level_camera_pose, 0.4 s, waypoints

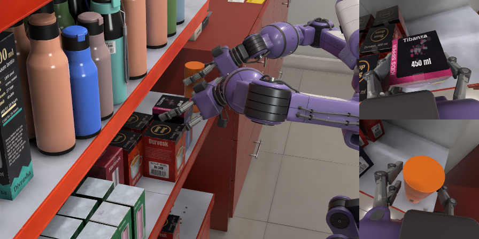R 50 847 1808, -85 53 1, 1 0 100, 90. L -14 844 1550, -81 53 25, 29 0 96, 110. Camera 957, 0 48 87, 100 -1 0
R512712702415553501501500600090 L496711637419553525529500596110

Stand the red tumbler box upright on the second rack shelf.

R534693697417553518522500598090 L517697627
